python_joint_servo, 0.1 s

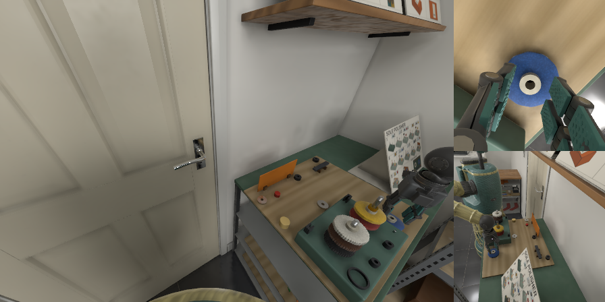R joints 131 44 40 104 -65 -67 47, 738 -296 71, 1 0 -100, -9 -100 0, 42. Torso joints 494. Camera 125 47 561, 70 45 -56, 54 -84 0
arm.servo_j([2.293, 0.775, 0.690, 1.819, -1.140, -1.162, 0.819])
arm.gripper.move(0.042)
torso.move(0.494)

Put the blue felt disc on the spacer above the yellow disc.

arm.servo_j([2.290, 0.775, 0.686, 1.820, -1.144, -1.155, 0.820])
